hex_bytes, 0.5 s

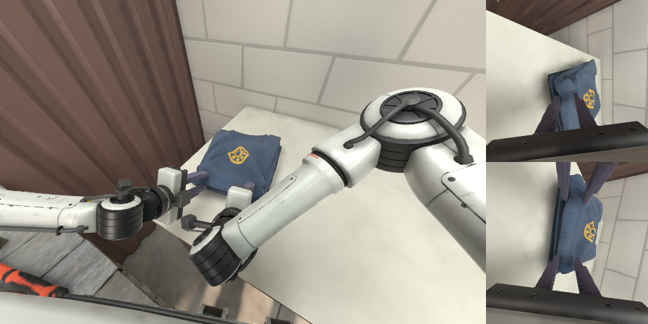R 17 416 274, 22 58 79, 18 -82 55, 39. L -130 419 323, 31 58 75, 19 -81 55, 35. Base. Head 8 46. Camera 503, 0 72 70, 100 0 0

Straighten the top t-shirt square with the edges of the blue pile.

78D96F6F294D80A814AAB8549707049497FC7F1AA3800800800800800
